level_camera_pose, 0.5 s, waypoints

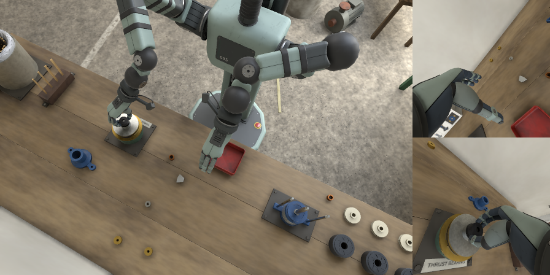R -271 875 424, 0 100 -1, -85 0 -52, 26, tips 12 20 104, 20 59 105, 5 58 106, -8 34 55. L 34 750 260, 0 100 0, 47 0 88, 81, tips 13 10 103, 18 -89 104, 3 -89 105, -11 -90 102. Base. Camera 994, 3 92 38, 100 -3 0
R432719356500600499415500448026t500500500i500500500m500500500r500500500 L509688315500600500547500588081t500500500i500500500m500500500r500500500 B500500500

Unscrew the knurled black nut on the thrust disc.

R432718356501600500491500400006t504534485i497480494m499482492r500500497 L508687316500600500547500588081
